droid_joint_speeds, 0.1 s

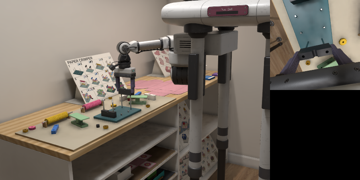R joints 75 105 -83 124 -74 87 -40, 622 -71 989, 0 1 -100, 100 0 0, 83. Torso joints 642. Base. Camera -369 1233 1381, 56 -79 -23, -82 -57 -4

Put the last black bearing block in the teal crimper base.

[-0.03, -0.16, -0.33, 0.09, -0.33, -0.19, 0.07, 0.34, 0.000, 0.000, 0.000, 0.00]
